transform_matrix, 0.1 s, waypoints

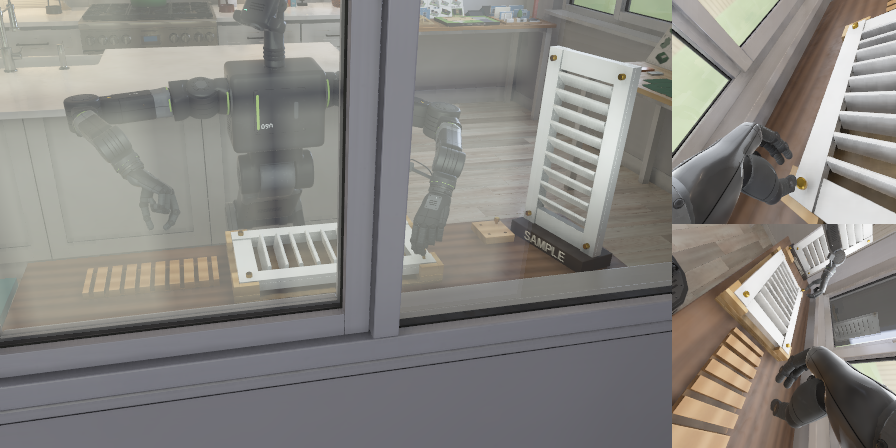R 457 -382 941, 41 -10 -91, 23 97 0, 23, tips 15 28 125, 24 65 125, 6 66 126, -10 40 66, -22 39 59. L 623 250 880, 0 0 -100, -73 68 0, 22, tips 14 -29 124, 24 -65 125, 6 -65 126, -10 -40 66, -22 -39 59. Base. Camera 1936 -357 1653, -86 25 -45, 27 96 1
right matrix: -0.884 0.225 0.410 0.457 0.204 0.974 -0.097 -0.382 -0.421 -0.002 -0.907 0.941; gripper: 0.023; thumb: 0.015 0.028 0.125; index: 0.024 0.065 0.125; middle: 0.006 0.066 0.126; ring: -0.010 0.040 0.066; little: -0.022 0.039 0.059
left matrix: -0.680 -0.733 -0.004 0.623 -0.733 0.680 -0.004 0.250 0.006 0.000 -1.000 0.880; gripper: 0.022; thumb: 0.014 -0.029 0.124; index: 0.024 -0.065 0.125; middle: 0.006 -0.065 0.126; ring: -0.010 -0.040 0.066; little: -0.022 -0.039 0.059
base: 0.000 0.000 0.000

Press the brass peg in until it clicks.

right matrix: -0.883 0.229 0.409 0.457 0.206 0.973 -0.101 -0.382 -0.421 -0.005 -0.907 0.941; gripper: 0.024; thumb: 0.014 0.027 0.125; index: 0.024 0.066 0.125; ring: -0.010 0.041 0.066; little: -0.021 0.039 0.059
left matrix: -0.679 -0.733 0.027 0.623 -0.734 0.679 -0.010 0.250 -0.011 -0.027 -1.000 0.867; thumb: 0.015 -0.029 0.124; little: -0.021 -0.039 0.059
base: 0.000 0.000 0.001
